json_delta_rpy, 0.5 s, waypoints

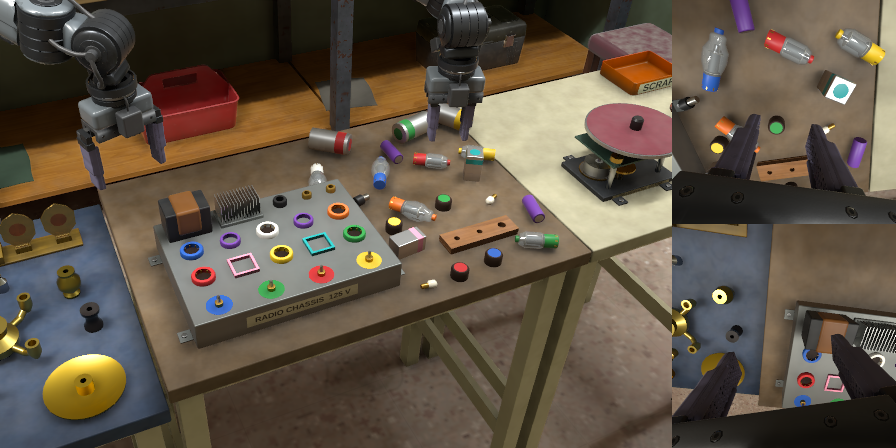R 135 -150 199, 0 0 -100, -29 96 0, 94. L 164 416 132, 0 0 -100, 36 93 0, 49. Base. Camera 1128 -274 880, -69 34 -64, 42 91 2

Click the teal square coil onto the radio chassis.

{"right": {"position": {"x": 0.3, "y": -0.1, "z": -0.1}}, "left": {"position": {"x": -10.4, "y": 78.8, "z": -47.3}, "rotation": {"roll": 0.3, "pitch": -0.3, "yaw": -11.4}}, "base": {"forward": 0.0, "left": 0.1, "turn_left": 0.0}}
